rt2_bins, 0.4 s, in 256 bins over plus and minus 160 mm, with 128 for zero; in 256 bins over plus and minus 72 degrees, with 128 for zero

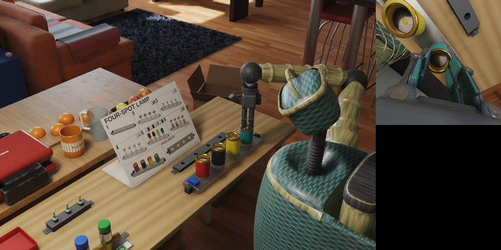R 497 -341 139, -1 0 -100, 55 -84 0, 42. Base. Camera -328 1011 1120, 55 -64 -54, -76 -65 -1

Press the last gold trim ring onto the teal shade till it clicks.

0 129 128 117 128 128 128 159 128 128 128
